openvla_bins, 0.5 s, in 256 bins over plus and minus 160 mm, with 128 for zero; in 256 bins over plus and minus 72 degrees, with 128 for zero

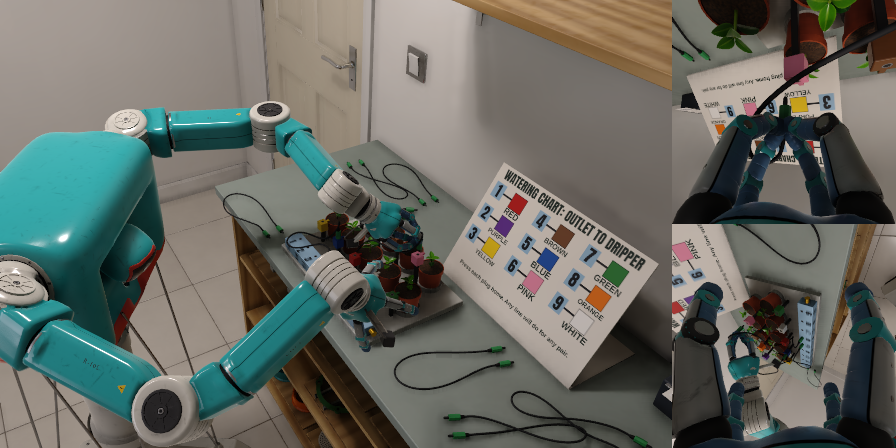R 63 141 1088, 29 27 92, -94 -9 33, 126, tips 0 -73 123, 72 0 123, 0 72 123, -72 0 123. L 170 35 1353, 76 47 45, -53 5 85, 1, tips 0 6 120, 4 0 119, 0 -9 122, -9 0 122. Base. Camera 1003, 0 -81 -59

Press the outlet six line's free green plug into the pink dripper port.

128 128 128 128 128 128 255 128 128 128 128 128 128 128 128 128 128 128 128 128 130 138 129 128 128 0 128 128 128 128 128 128 128 128 128 128 128 128 128 128 128
